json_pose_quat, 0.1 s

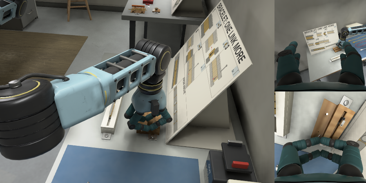R 560 -44 25, 0 0 -100, 99 17 0, 0, tips 19 -6 109, 19 7 109, -19 6 109, -19 -7 109. L 386 309 393, 84 -46 -30, -51 -85 -15, 112, tips 19 66 131, 19 -66 131, -19 -66 131, -19 66 131. Base. Camera 461 -543 527, 11 79 -60, 99 -11 3
{"right": {"position": [0.560, -0.044, 0.025], "rotation": [0.002, 0.646, 0.764, 0.000], "gripper": 0.000, "thumb": [0.019, -0.006, 0.109], "index": [0.019, 0.007, 0.109], "middle": [-0.019, 0.006, 0.109], "ring": [-0.019, -0.007, 0.109]}, "left": {"position": [0.386, 0.309, 0.393], "rotation": [0.101, 0.763, -0.257, 0.585], "gripper": 0.112, "thumb": [0.019, 0.066, 0.131], "index": [0.019, -0.066, 0.131], "middle": [-0.019, -0.066, 0.131], "ring": [-0.019, 0.066, 0.131]}, "base": [0.000, 0.000, 0.000]}

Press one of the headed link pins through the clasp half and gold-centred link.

{"right": {"position": [0.556, -0.045, 0.025], "rotation": [0.002, 0.708, 0.706, -0.001], "gripper": 0.002, "thumb": [0.019, -0.011, 0.109], "index": [0.019, 0.011, 0.109], "middle": [-0.019, 0.010, 0.109], "ring": [-0.019, -0.011, 0.109]}, "left": {"position": [0.387, 0.309, 0.393], "rotation": [0.101, 0.762, -0.258, 0.585]}}
